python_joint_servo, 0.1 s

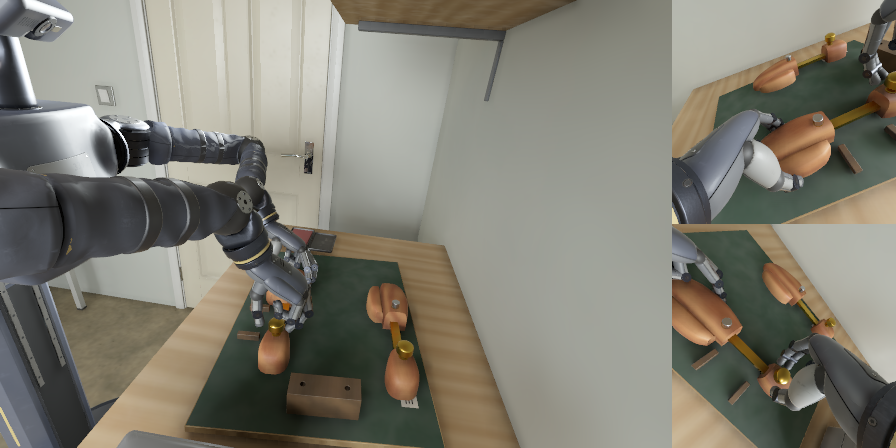R joints 109 36 -112 112 -105 61 -115, 512 -92 80, -17 -6 -98, 95 27 -18, 34, tips 15 22 125, 24 71 125, 6 71 126, -10 40 66, -22 40 59. L joints 77 50 -91 125 41 -65 95, 493 93 32, 1 -34 -94, -100 -5 0, 77, tips 15 -3 125, 24 -96 126, 6 -95 125, -10 -43 56, -22 -42 51. Torso joints 676. Base. Camera 616 -517 461, -3 91 -41, 99 7 8
right.servo_j([1.905, 0.620, -1.961, 1.947, -1.827, 1.071, -2.000])
right.gripper.move(0.034)
right.move_thumb(0.015, 0.022, 0.125)
right.move_index(0.024, 0.071, 0.125)
right.move_middle(0.006, 0.071, 0.126)
right.move_ring(-0.010, 0.040, 0.066)
right.move_little(-0.022, 0.040, 0.059)
left.servo_j([1.350, 0.865, -1.587, 2.189, 0.710, -1.131, 1.663])
left.gripper.move(0.077)
left.move_thumb(0.015, -0.003, 0.125)
left.move_index(0.024, -0.096, 0.126)
left.move_middle(0.006, -0.095, 0.125)
left.move_ring(-0.010, -0.043, 0.056)
left.move_little(-0.022, -0.042, 0.051)
torso.move(0.676)
base.move(0.000, 0.000, 0.000)

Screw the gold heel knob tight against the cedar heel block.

right.servo_j([1.881, 0.671, -1.948, 1.897, -1.661, 0.917, -2.551])
right.gripper.move(0.035)
right.move_thumb(0.015, 0.021, 0.124)
right.move_little(-0.021, 0.039, 0.059)
left.servo_j([1.349, 0.864, -1.587, 2.187, 0.711, -1.129, 1.663])
left.gripper.move(0.062)
left.move_thumb(0.015, -0.020, 0.125)
left.move_index(0.023, -0.090, 0.127)
left.move_middle(0.006, -0.084, 0.125)
left.move_little(-0.021, -0.042, 0.051)
